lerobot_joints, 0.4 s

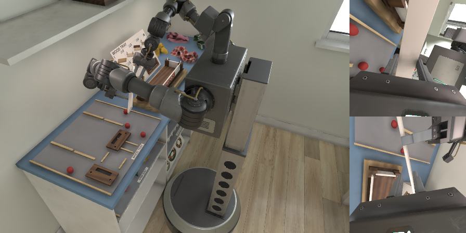R joints 122 19 -107 124 -61 -3 -105, 494 -71 246, 37 21 -91, 78 46 42, 26. L joints 99 -3 -134 52 -59 94 -92, 497 23 177, -77 -42 -48, -42 -22 88, 47. Torso joints 725. Base. Camera -108 885 948, 27 -69 -67, -92 -39 3
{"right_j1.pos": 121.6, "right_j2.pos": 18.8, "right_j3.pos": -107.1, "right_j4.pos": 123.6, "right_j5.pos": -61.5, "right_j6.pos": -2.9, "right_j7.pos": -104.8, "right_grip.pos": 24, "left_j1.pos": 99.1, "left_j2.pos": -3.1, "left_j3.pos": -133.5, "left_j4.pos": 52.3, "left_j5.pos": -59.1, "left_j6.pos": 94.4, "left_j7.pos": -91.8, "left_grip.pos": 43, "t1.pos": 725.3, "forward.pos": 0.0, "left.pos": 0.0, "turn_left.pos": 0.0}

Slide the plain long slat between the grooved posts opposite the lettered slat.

{"right_j1.pos": 121.7, "right_j2.pos": 18.8, "right_j3.pos": -107.0, "right_j4.pos": 123.6, "right_j5.pos": -61.5, "right_j6.pos": -2.8, "right_j7.pos": -104.8, "right_grip.pos": 24, "left_j1.pos": 97.8, "left_j2.pos": -2.4, "left_j3.pos": -129.8, "left_j4.pos": 52.4, "left_j5.pos": -57.0, "left_j6.pos": 94.7, "left_j7.pos": -86.2, "left_grip.pos": 34, "t1.pos": 724.9, "forward.pos": 0.0, "left.pos": 0.0, "turn_left.pos": 0.0}
